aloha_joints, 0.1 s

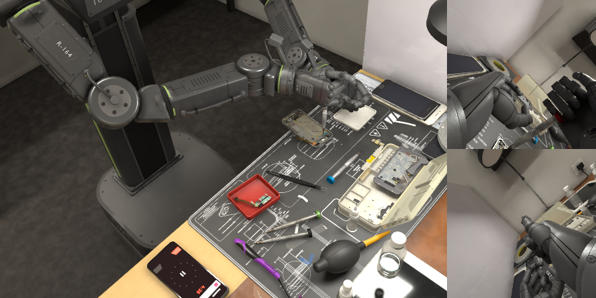R joints 46 0 -81 74 133 42 3, 565 208 159, 40 91 -5, 92 -40 0, 0, tips 46 84 65, 19 39 47, 4 38 45, -11 35 39, -24 37 53. L joints 10 38 -38 89 86 21 43, 575 191 87, 63 -78 0, -78 -63 0, 13, tips 14 -22 91, 14 -57 92, 6 -37 63, -8 -33 56, -18 -33 50. Torso joints 706. Base. Camera 937 -415 763, -53 39 -75, 69 72 -11
[0.183, 0.672, -0.671, 1.561, 1.506, 0.365, 0.754, 0.16, 0.014, -0.022, 0.091, 0.014, -0.057, 0.092, 0.006, -0.037, 0.063, -0.008, -0.033, 0.056, -0.018, -0.033, 0.050, 0.801, 0.005, -1.410, 1.287, 2.320, 0.741, 0.060, 0.00, 0.046, 0.084, 0.065, 0.019, 0.039, 0.047, 0.004, 0.038, 0.045, -0.011, 0.035, 0.039, -0.024, 0.037, 0.053, 0.706, 0.000, 0.000, 0.000]

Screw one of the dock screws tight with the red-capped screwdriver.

[0.043, 0.611, -0.588, 1.697, 1.727, 0.452, 0.415, 0.16, 0.015, -0.022, 0.091, 0.014, -0.057, 0.092, 0.006, -0.037, 0.063, -0.008, -0.033, 0.056, -0.018, -0.033, 0.050, 0.802, 0.006, -1.409, 1.288, 2.320, 0.741, 0.060, 0.00, 0.046, 0.084, 0.065, 0.020, 0.041, 0.047, 0.004, 0.040, 0.044, -0.011, 0.037, 0.039, -0.024, 0.037, 0.053, 0.704, 0.000, 0.000, 0.000]
